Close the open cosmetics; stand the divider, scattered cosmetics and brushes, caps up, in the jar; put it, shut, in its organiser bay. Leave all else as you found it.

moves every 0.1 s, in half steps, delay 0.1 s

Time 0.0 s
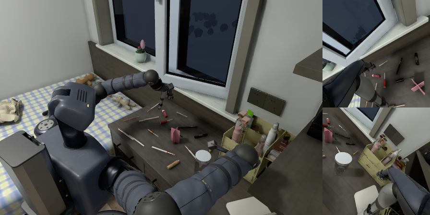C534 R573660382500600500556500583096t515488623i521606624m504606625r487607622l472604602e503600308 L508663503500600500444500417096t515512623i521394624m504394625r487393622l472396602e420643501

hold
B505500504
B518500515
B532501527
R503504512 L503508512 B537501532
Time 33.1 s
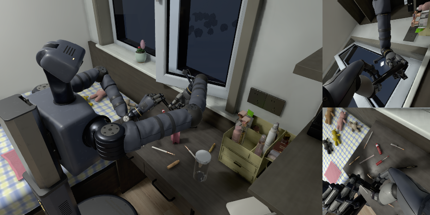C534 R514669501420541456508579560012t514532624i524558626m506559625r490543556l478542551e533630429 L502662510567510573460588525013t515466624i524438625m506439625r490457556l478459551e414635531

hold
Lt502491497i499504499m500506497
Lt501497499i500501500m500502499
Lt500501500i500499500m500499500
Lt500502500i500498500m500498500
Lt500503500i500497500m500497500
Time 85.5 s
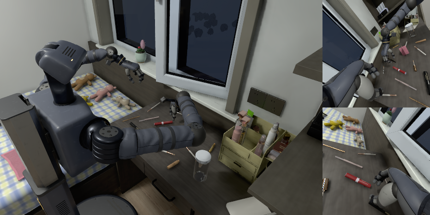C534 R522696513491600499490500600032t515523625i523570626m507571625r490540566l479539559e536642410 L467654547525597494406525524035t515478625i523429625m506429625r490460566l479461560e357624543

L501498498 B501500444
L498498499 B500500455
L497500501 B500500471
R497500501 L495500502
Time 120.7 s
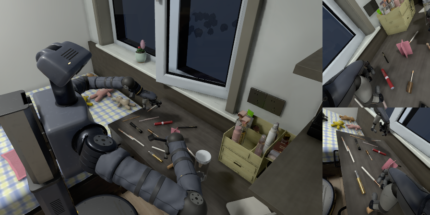C534 R510700444485599501498499600017t517524607i517569607m506544574r490541566l479539560e526645341 L488688517512599502403512479019t516477606i517429608m506456575r490460566l479461560e388660544

R530492487502438486500 L492540450495440511500
R527500488504440486500 L492544455495444511500
R527508488505440489500 L492546459494450508500t500504500i500501499
R523518488504450491500 L494546469495464506500t500502500i500503499m500500498r500499498l500500498
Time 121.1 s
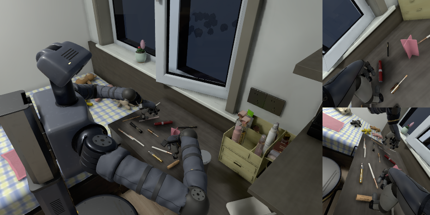C534 R516699442495600498459499591017t517524607i517569607m506544574r490541566l479539560e527645343 L486695507504600502418504444018t516477606i517431608m506456575r490460566l479461560e400669538

R514526493503468493500e504508515 L497542483498480505500t501499500i500499500m500500499r499500500l500500499
R508526497502484496500e503502508 L497528492t501497500i500499500l500500501
Re501502503 L499512497t500499500i500501500l500500501
R500502500 L500504500500500500500t500499500i500499500m500500501
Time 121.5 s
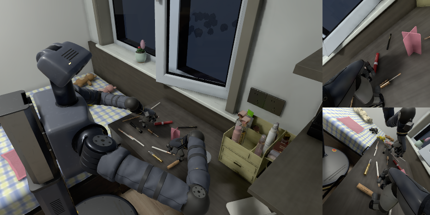C534 R520704440500600500437500578017t517524607i517569607m506544574r490541566l479539560e528646346 L485704503500600500429500430018t517477606i517431608m506456573r490460566l479461559e405676533

Li500499500
hold
hold
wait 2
R489520491 L498522499
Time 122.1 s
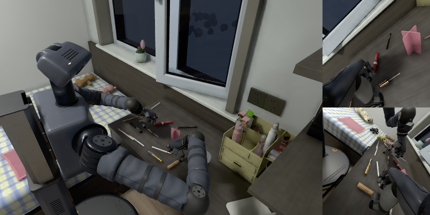C534 R520704440500600500437500577017t517524607i517569607m506544574r490541566l479539560e528646346 L485704503500600500429500430017t517476606i517430608m506456574r490460566l479461560e405676533

R480540482 L498544499
R479548479500502500500 L498550499500498500500e487510494
R483548484 L501544498
R489540491 L501536498
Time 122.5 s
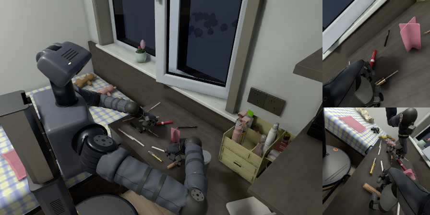C534 R517711437500600500437500578017t517524607i517569607m506544574r490541566l479539560e526649344 L485712502500600500430500429017t517476606i517430608m506456574r490460566l479461560e402678532

R495530496 L500528500
L500514500
R498504499 L498504499
R500500500
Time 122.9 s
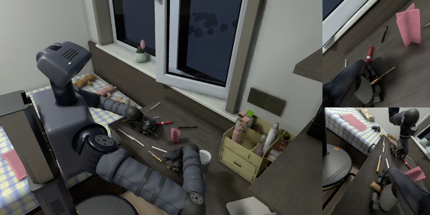C534 R515718436500600500437500578017t517524607i517569607m506544574r490541566l479539560e525651343 L485718502500600500430500429017t517476606i517430607m506456574r490460566l479461560e401680531

Rt500504499i500496500 L500500500t500496500i500504500
Rt500505499i500495500 Lt500495500i500505500
hold
Ri501495500 Li501505500
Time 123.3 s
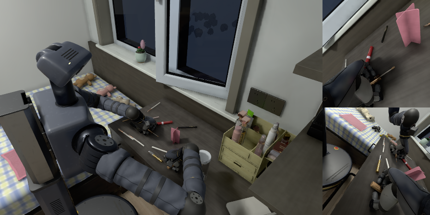C534 R515718436500600500437500578013t517527606i517566608m506544574r490541566l479539560e525651343 L485718502500600500430500429013t517473607i517433607m506456574r490460566l479461560e401680531

Rt501501500i501495500 Li501505500
Rt501502500i501495500 Lt501498500i501505500
Rt500503500i500495500 Lt500497500i500505500
Rt500503500i500495500 Lt500497500i500505500
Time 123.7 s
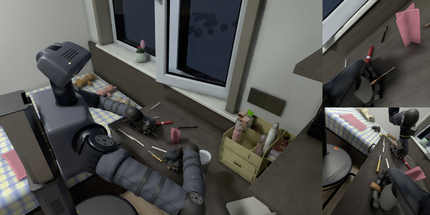C534 R515718436500600500437500578007t518530606i518561608m506544574r490541566l479539560e525651343 L485718502500600500430500429007t517470607i518439608m506456574r490460566l479461560e401680531

Rt500499500i500499500 Lt500500499i499500500
Rt500502499i500498498m500500499r500500499l500500499 Lt500499498i500502498m500500499r501500499l500500499
Rt501505498i501495497m500500497r500500497l500500497 Lt501495497i501504497m500500497r501500497l501500497
Rt501507497i501494496l501500497 Lt501494498i501506497
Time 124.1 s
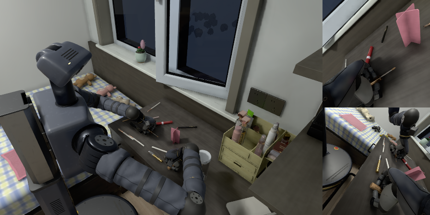C534 R515718436500600500437500578005t518531606i518559608m506544574r490541565l479539560e525651343 L485718502500600500430500429006t517469606i518441608m506456574r490460566l478461560e401680531

Ri501494497m500500497r500500497 Lm500500497r500500497l501499497
Rt500506498i501493497m500500497r500500497l501501497 Lt500494498i501507497m500500497r500500497l501500497
Rt500506498m500500497 Lm500500497l500500498
Rm500500497r500500497l500500498 Lm500500497r500500497l500500498
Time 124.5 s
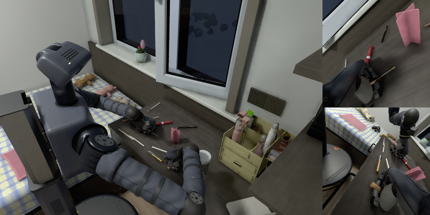C534 R515718436500600500437500578003t518533606i518558608m506544570r490540562l479539556e525651343 L485718502500600500430500429003t518467606i518441607m506456570r491460562l479460556e401680531

Rm500500497r500500497l500500498 Lm500500497l500500498
R500498500 L500498500m500500497r500500497l500499498
R500492500m500500497r500501498l500501498 L500492500
R500486500 L500486500m500500497r499499498l500499499
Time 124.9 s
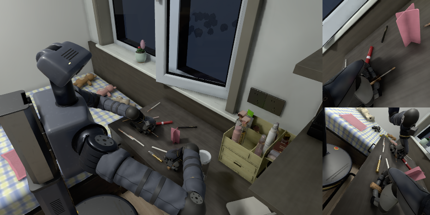C534 R515718436500600500437500578003t518533606i518558608m507544566r491540558l479540553e525651343 L485718502500600500430500429003t517467606i518441607m506456566r491460559l479460553e401680531

R500480500 L500482500
R499476502m500501498r499501499l500501499 L498478499
R496468509499494497500 L495468496499498502500m500499499r500498499l500499499
R493458521499486493500 L492458490497496507500
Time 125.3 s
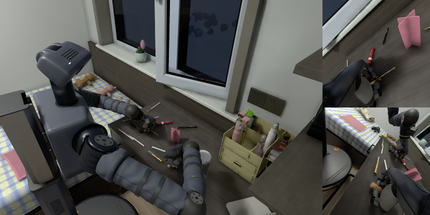C534 R515714436500600500437500578003t518533606i518558608m507544564r490541557l479541552e526649343 L485714502500600500430500429003t517467606i518441607m506456563r490459557l479459552e402679532

R486450540497470483500r500501499 L485444484488490521500
R482448553495454473500e532480580 L477434483481482533500e564468505
R480452559497444468500e530476593 L477438483477480536500e564434524
R480456559500442467500e524476592 L475444487475480535500e551404538
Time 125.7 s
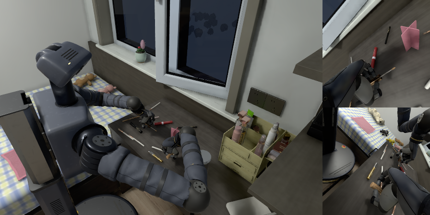C534 R513703444512599499422510562003t518533606i518558608m507545563r490542556l478541551e530647354 L481702499487599491437485424004t517467606i518441607m506455563r490458556l478458551e410675532

R477458555501440468500 L473446488470478537500e538398537
R479462552504440467500 L471444487465474539500e524408530
R480466548508440468500 L469444486459472541500e511422525
R481470546510440469500 L468446488455470541500e496432523
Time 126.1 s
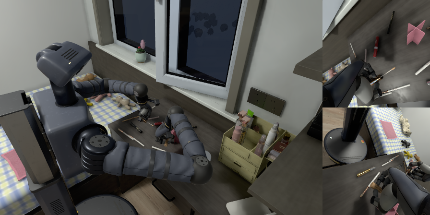C534 R510694457535593511408532523003t518533606i518558608m507545563r490543556l478541551e534641373 L474690495465587467458453422004t517467606i518441607m506455563r490458556l478458551e419655539

R480472544511440470500 L467450490452466538500e478442523
R482474540515440472500 L467454490452466533500e468472518
R483476538517440473500 L469460490449466530500
R485478537519440473500 L471464491447464524500
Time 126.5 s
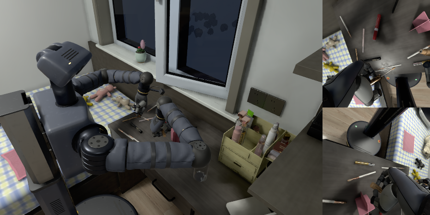C534 R506687468544581538416553485003t518533606i518558608m507545563r490543556l478541551e535637384 L467678490456558432493422438004t517467606i518441607m506455563r490458556l478458551e415644544

R486480535522440475500 L472470494447464520500
R486480535523440478500 L473474492448464518500
R487482534525442478500 L476478491448462514500
R489484534528442482500 L479482493446462508500
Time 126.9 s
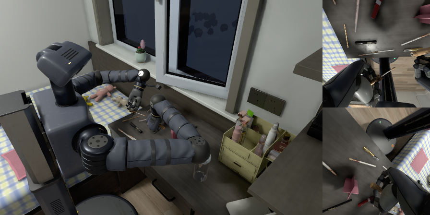C534 R502682477533565569441571461003t518533606i518558608m507545563r490543556l478541551e534635387 L461669487472519406519405475004t517467606i518441607m506455563r490458556l478458551e402649546

R488484536529442485500 L483488494448462503500
R487482538528444486500 L489492495453464501500
R489486534525454489500 L499498497461470498500
R490488531519466493500e500502500 L505502498473476497500
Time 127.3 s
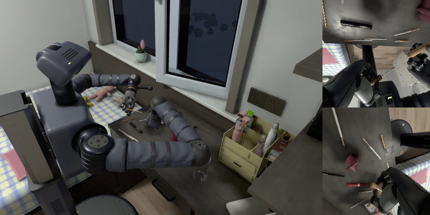C534 R499678486505545589469586459003t518533606i518558608m507545563r490543556l478541551e534637384 L458665486501481402524405519004t517467606i518441607m506455563r490458556l478458551e384654546

R494488528513476495500 L514506498484486497500
R494490524510482498500 L520506500492494499500
R496494514 L513504500496498500500
R498498504502498501500 L504502500
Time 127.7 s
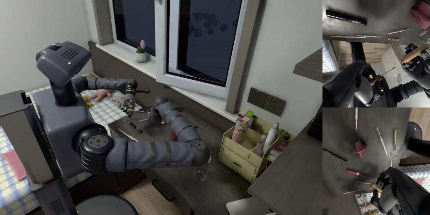C534 R496675492488535593481591463003t518533606i518558608m507545563r490543556l478541551e534638385 L462665486512466407518408535004t517467606i518441607m506455563r490458556l478458551e380657545

hold
hold
hold
hold
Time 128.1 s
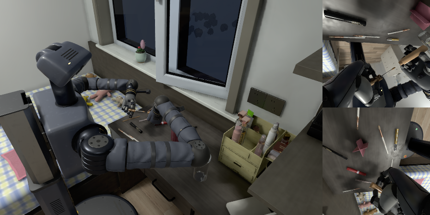C534 R496674493487534593481591464003t518533606i518558608m507545563r490543556l478541551e534638386 L462665486512466407519409536004t517467606i518441607m506455563r490458556l478458551e380657544

hold
L505504498501498498500
L511506496502496496500
L514506498
L515504500
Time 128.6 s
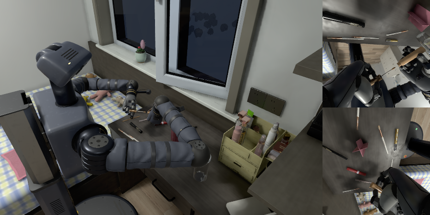C534 R496674493487534593481591464003t518533606i518558608m507545563r490543556l478541551e534638386 L464666485513466407516408536004t517467606i518441607m506455563r490458556l478458551e380658544

L517504501
L517504501
L522504501
L524502500
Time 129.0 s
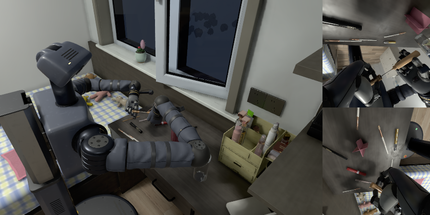C534 R496675493487534593481591464003t518533606i518558608m507545563r490543556l478541551e534638386 L468667486513466407517408536004t517467606i518441607m506455563r490458556l478458551e384659544

L528504502
L528504502
L528504502
L528504502
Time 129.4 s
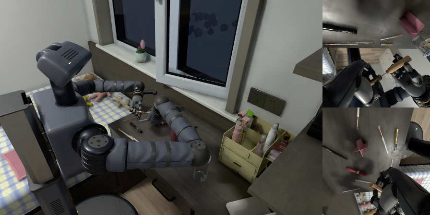C534 R496675493487534593481591464003t518533606i518558608m507545563r490543556l478541551e534638386 L474668486513466407517408536004t517467606i518441607m506455563r490458556l478458551e390661543

L524504500
L520504500
L517504501
L515502500503500499500
